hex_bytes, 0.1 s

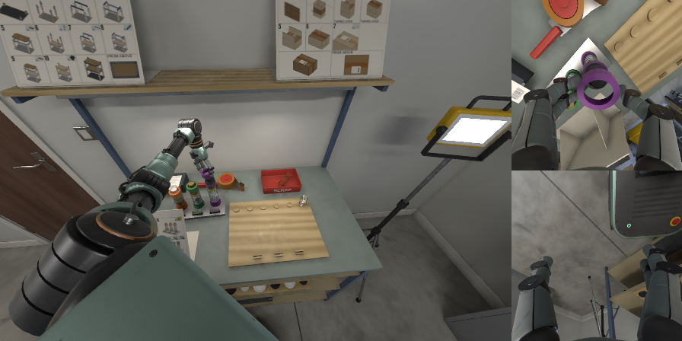R 242 1058 -225, 12 99 9, -79 4 61, 126, tips 0 -75 146, 12 74 147, -12 74 147. L -241 582 607, 12 99 -10, 75 -16 -64, 50, tips 0 38 145, 12 -30 147, -12 -30 146. Base. Head 35 43. Camera 1699, 0 69 73, 100 0 0

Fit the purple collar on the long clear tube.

8008008008008008000008008008008008008008008008008027FE809800800800B7E800800800800800800800800800800800800800800
